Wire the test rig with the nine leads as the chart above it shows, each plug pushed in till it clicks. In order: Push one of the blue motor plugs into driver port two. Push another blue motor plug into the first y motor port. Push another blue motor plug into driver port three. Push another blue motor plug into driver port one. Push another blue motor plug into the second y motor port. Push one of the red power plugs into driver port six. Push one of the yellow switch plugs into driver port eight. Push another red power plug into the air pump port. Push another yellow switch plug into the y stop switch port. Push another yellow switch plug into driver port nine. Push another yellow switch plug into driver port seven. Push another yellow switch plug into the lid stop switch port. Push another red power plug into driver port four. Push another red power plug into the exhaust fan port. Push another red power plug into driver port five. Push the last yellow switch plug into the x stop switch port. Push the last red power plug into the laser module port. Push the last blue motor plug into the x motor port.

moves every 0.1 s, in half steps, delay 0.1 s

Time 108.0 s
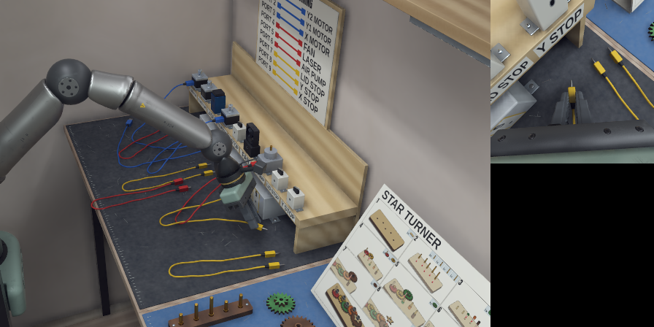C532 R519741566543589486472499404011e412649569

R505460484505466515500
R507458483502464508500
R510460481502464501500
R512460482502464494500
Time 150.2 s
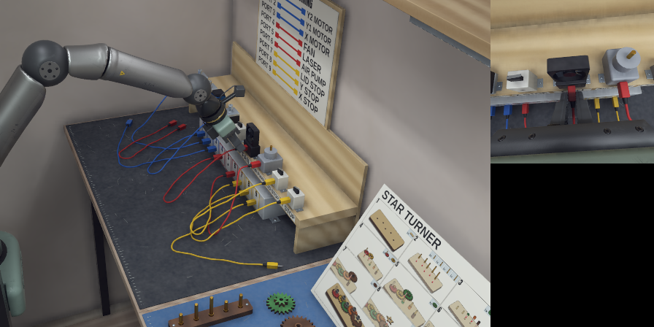C532 R508718619550584522540500408012e400641572

R516502508
R507502504
R503502502
R500502500
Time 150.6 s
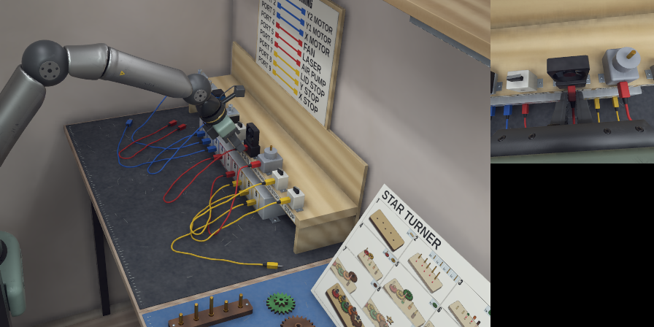C532 R508718619551583522540500408012e400641572

hold
hold
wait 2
R500502500500500500511
hold
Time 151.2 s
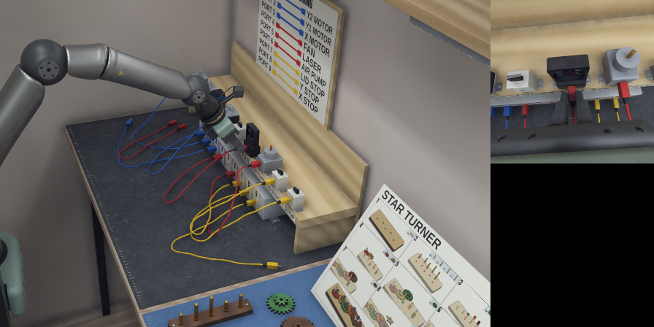C532 R508718619552582523540500408012e399640572

hold
hold
R496494499
R489484498
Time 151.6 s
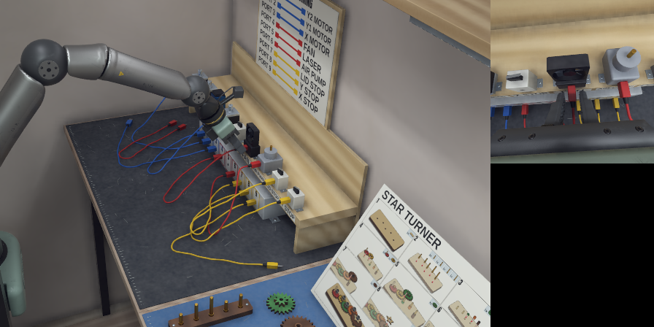C532 R508718619552582523540500408023e399640572

R479476503500498500500
R468476512500496500500
R454478530500494500500
R440480547500492500500
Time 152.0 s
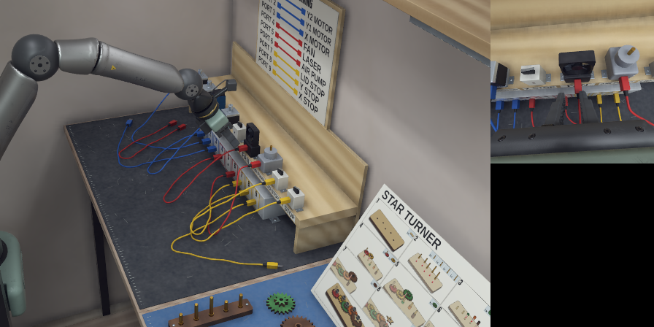C532 R502714621552582524542500409023e395637571

R432486560500488500500
R432490568500488500500
R434494574499488502500
R435498581499486502500
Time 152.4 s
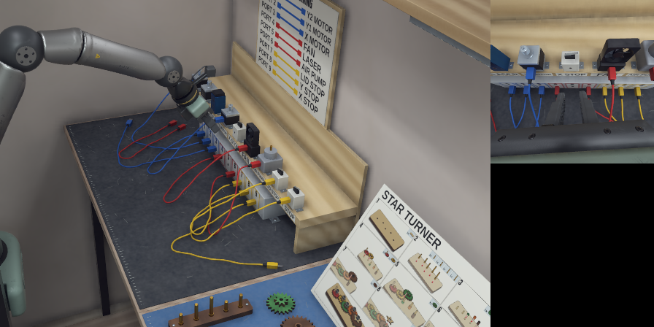C532 R486711637549582529550500414023e385633574

R442504581500488500500
R452510576500490500500
R462516573500488500500
R466522571500488500500
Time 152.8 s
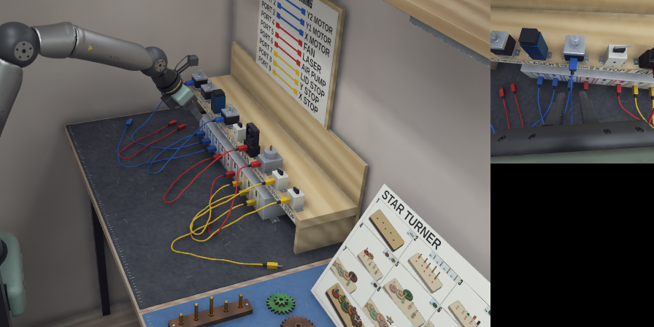C532 R476712652547582532557500418023e382633578

R467530572500490500500
R471540577500490500500
R474548579502488501500
R476554580502486501500
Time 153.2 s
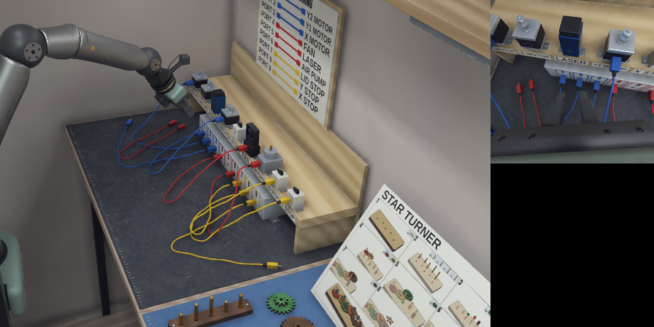C532 R468721671543583537565500424023e384639589

R478558581501486498500
R477562586501486498500
R477562586500488500500
R480558578500488500500
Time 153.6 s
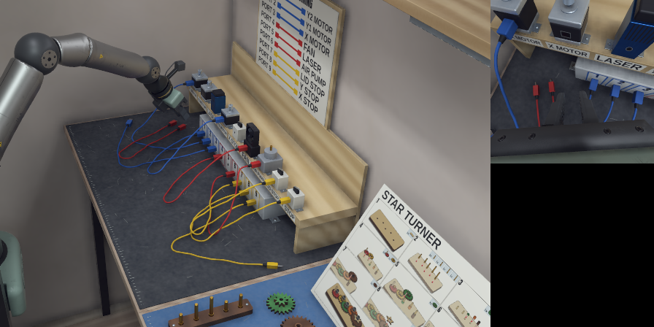C532 R464733687540582541571500430023e387647598

R483546563500490500500
R491530539503494499500
R493516522503496499500
R497506508500498500500
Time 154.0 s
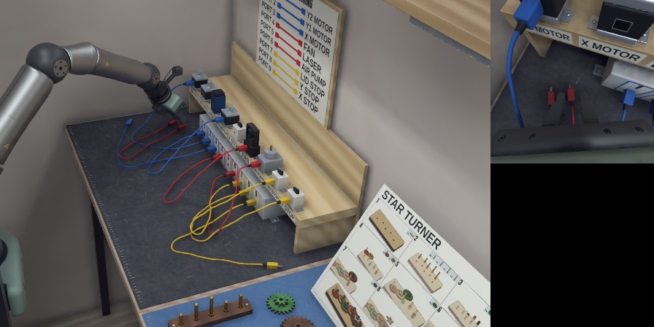C532 R461742699537582543576500435023e390656607

hold
hold
hold
R500512500
R502526501501498498500
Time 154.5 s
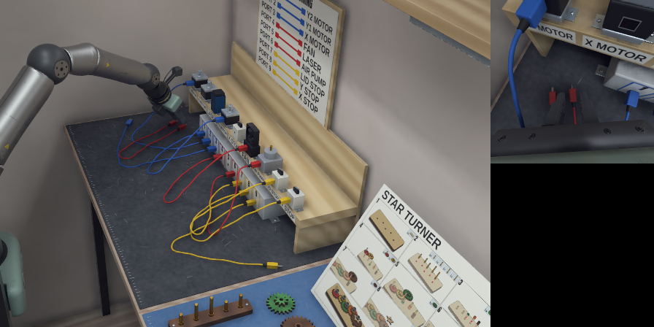C532 R461742699537582543576500435023e390657607

R502534501
R501532498
R501520498
hold
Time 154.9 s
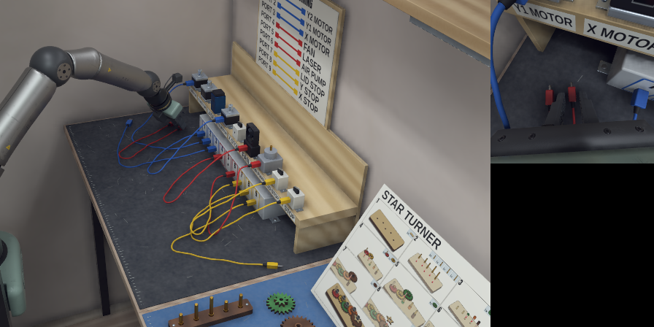C532 R461749699537582544577500436023e391660609

hold
hold
R500500500500500500477
hold
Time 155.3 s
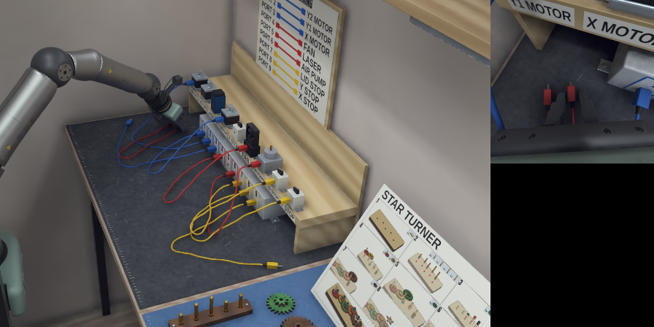C532 R461749699537582544577500436017e391660609

hold
hold
R500498500
R498488499
R499474494
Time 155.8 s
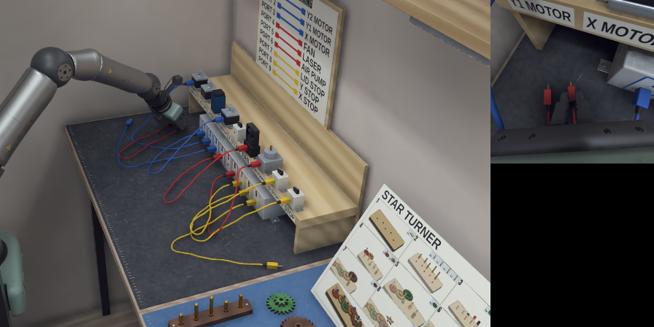C532 R461749699537582544577500436012e391660609

R497462476500502500500
R494456458500506500500
R490444438500510500500
R486438426499512502500e470434444
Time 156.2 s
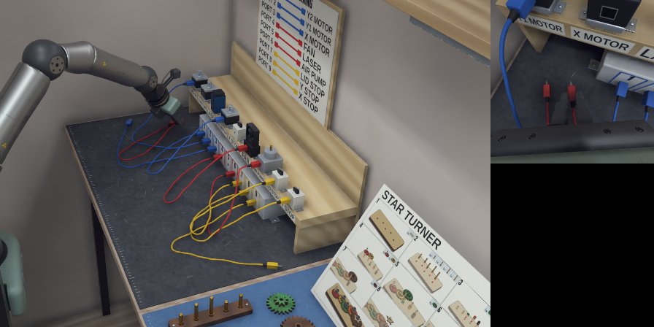C532 R460738691539582543574500433012e387650602

R487436422499512502500
R491442427500510500500
R495450432500510500500
R498458434499510502500
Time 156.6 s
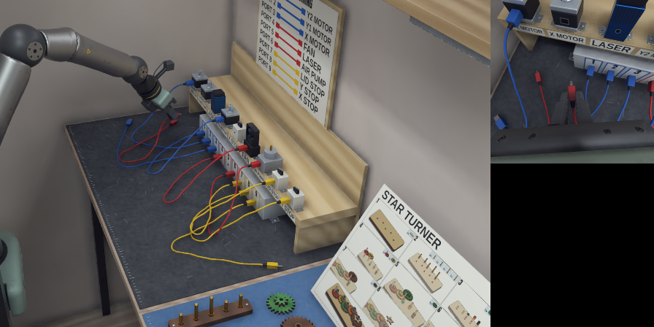C532 R458727676542581540569500427012e381640592

R504466436499510502500
R510472434500510500500
R515478433500510500500
R519482431498508499500
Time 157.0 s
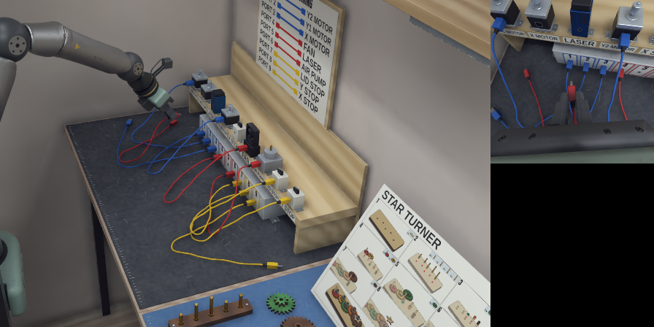C532 R459719662545582537563501422012e376633582

R525488430497508501500
R527492429499510502500
R530500433500510500500
R530504440500508500500
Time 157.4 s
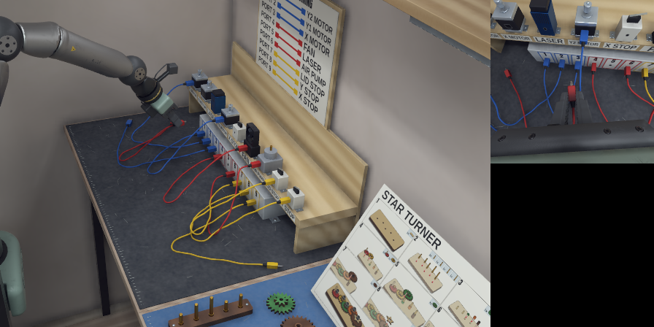C532 R464717646547582533558500418012e375629575

R530508450500508500500
R530514458500508500500
R532522466500508500500
R532528473500508500500
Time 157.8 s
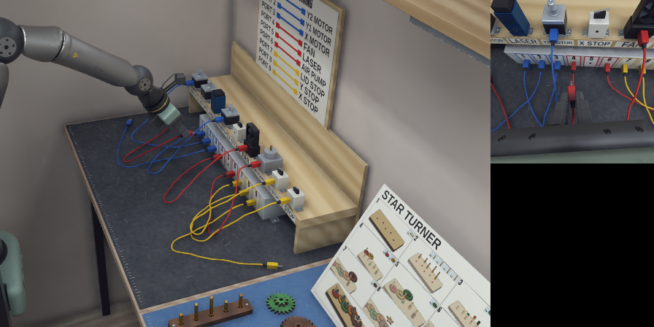C532 R471719635549582530552500415012e376629571

R534534481500508500500
R534538489500508500500
R534548499500508500500
R536554504501508498500
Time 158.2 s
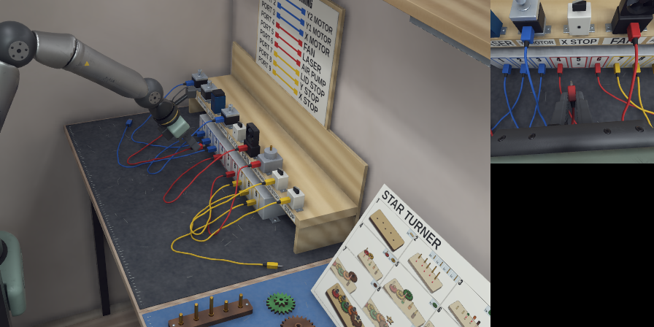C532 R479729632550582527546501411012e384633576

R539562509498508499500
R540566512500510500500
R531552511500508500500
R517532507
